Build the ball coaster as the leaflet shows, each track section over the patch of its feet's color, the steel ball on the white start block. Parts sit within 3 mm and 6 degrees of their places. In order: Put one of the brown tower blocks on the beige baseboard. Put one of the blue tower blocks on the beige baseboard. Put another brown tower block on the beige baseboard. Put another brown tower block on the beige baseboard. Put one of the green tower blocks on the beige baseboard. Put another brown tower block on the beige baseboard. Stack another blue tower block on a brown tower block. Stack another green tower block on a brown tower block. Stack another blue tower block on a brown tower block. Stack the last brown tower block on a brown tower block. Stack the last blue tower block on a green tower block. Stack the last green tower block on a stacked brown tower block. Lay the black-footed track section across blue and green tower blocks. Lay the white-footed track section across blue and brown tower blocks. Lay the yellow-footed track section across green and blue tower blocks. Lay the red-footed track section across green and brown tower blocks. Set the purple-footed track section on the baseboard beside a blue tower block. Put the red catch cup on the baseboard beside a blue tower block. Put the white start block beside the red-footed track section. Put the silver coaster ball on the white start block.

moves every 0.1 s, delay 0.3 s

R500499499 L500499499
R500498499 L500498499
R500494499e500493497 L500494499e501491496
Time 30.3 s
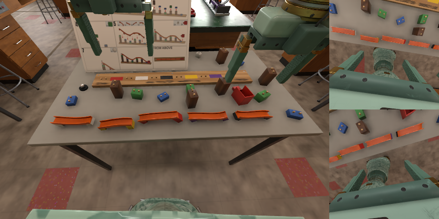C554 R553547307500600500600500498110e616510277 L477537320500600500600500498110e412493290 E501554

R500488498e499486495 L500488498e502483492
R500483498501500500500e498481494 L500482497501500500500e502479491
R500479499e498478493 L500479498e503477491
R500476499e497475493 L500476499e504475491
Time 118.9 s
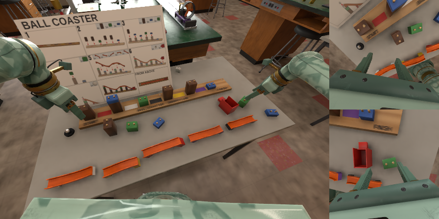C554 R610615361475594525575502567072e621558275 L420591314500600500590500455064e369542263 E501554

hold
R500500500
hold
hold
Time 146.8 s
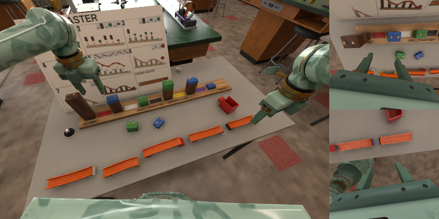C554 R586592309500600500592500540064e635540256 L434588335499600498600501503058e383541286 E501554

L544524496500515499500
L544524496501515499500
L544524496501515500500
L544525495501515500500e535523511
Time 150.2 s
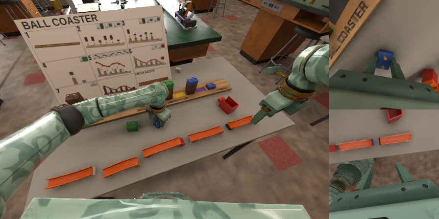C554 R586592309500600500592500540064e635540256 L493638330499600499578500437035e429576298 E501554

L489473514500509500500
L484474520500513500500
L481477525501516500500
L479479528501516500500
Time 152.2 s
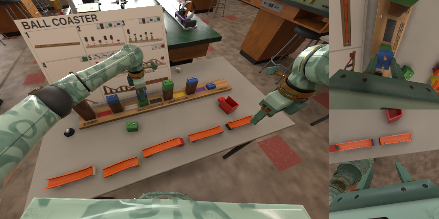C554 R586592309500600500592500540064e635540256 L471618360500600500532500405035e425563304 E501554

L500504499500500501500
L500507499499500501500
L500507499
L500506499
L500505499
L500505499
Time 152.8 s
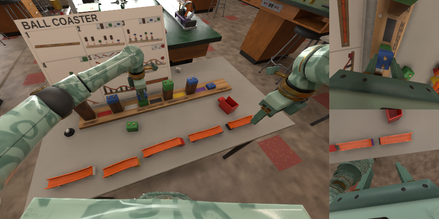C554 R586592309500600500592500540064e635540256 L471619359499600499532499405035e425564304 E501554

L500505500
L500504500
L500502500
hold
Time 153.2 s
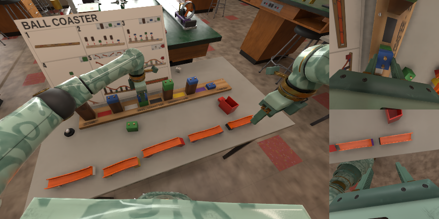C554 R586592309500600500592500540064e635540256 L471622359499600499532499405035e426565303 E501554

hold
L500501499500500500515
hold
hold
hold
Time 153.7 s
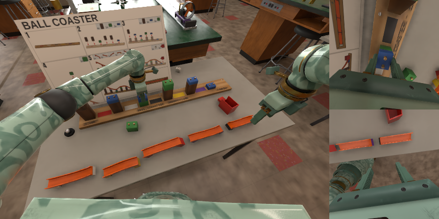C554 R586592309500600500592500540064e635540256 L471623359499600499532499405035e426566303 E501554

hold
L500499500
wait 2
L500490499
L499480498500501500500
L496471489500502500500
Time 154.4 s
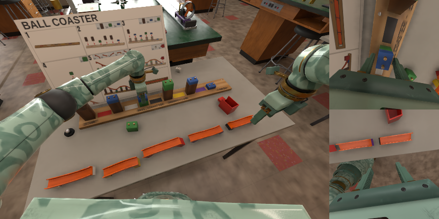C554 R586592309500600500592500540064e635540256 L471623359499600499532499405050e426566303 E501554

L493468477500503500500
L489476463500506500500e466497491
L486489452499508500508
L485501447499509500500
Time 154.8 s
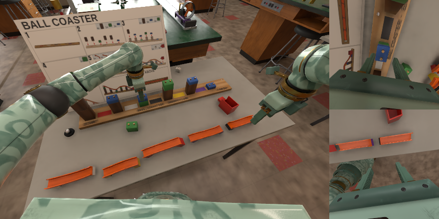C554 R586592309500600500592500540064e635540256 L470614356499600499530500405050e423563304 E501554

L485509448499509500500
L488520455499508499500
L491528466499507499500
L494528480
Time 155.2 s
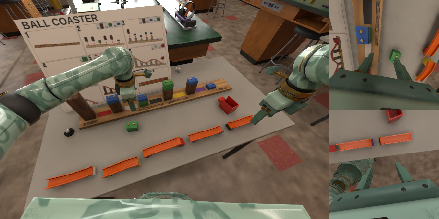C554 R586592309500600500592500540064e635540256 L464610336499600501518501402058e406563297 E501554

L498521492
L500512497
hold
hold
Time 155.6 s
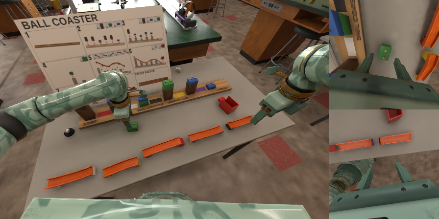C554 R586592309500600500592500540064e635540256 L461621324500600500510500401058e398569289 E501554

hold
hold
L499507500
L499515500500500501500e504511496
L500521500500501501500e507515495
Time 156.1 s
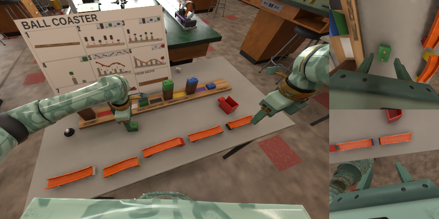C554 R586592309500600500592500540064e635540256 L461623323500600500510500401058e398571288 E501554

L501525500500501501500
L500522500
L499515500
L500507500
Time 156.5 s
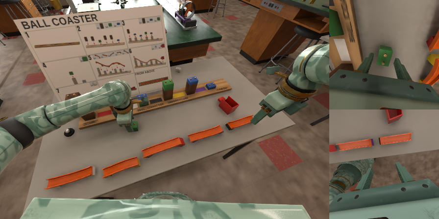C554 R586592309500600500591500540064e635540256 L461630323499600499509499400058e399575286 E501554

hold
L500500499
L500500499500500500464
hold
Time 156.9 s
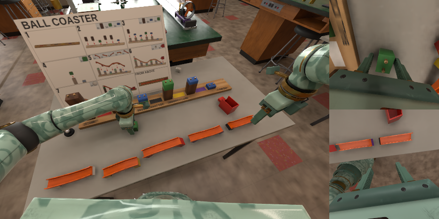C554 R586592309500600500592500540064e635540256 L461636324499600499509500400058e401578285 E501554

hold
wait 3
L500490500
L499479500
L494467501500499500500
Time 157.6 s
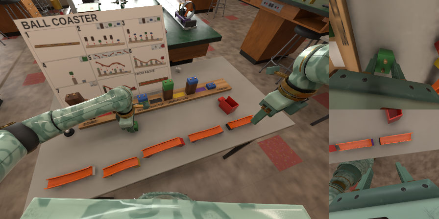C554 R586592309500600500592500540064e635540256 L461636323499600499509500400036e401578284 E501554

L488458502
L480454504499497500500
L472455506499496500500
L466457508500495500500
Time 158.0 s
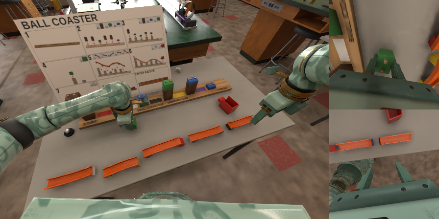C554 R586592309500600500592500540064e635540256 L460628324499600500510500401036e398574286 E501554

L463460509500495500500
L460463509499495500500
L458465510500495500500
L458467511500495500500
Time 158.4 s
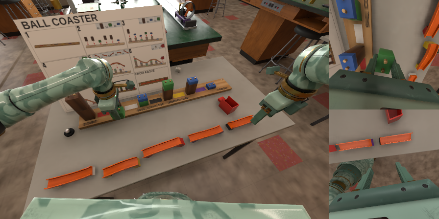C554 R586592309500600500592500540064e635540256 L448608326499600500516500401036e389560286 E501554

L457468511500495501500
L456469510500496501500e488485488
L456472510500496500500
L457484511500496500500
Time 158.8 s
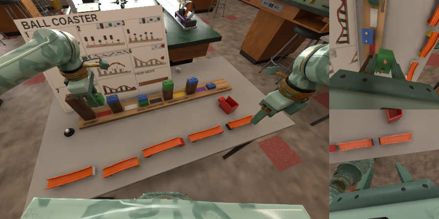C554 R586592309500600500592500540064e635540256 L431592331500600500523500403036e380549280 E501554

L460497510501496500500
L475509506
L491516502
L499511500500500501500
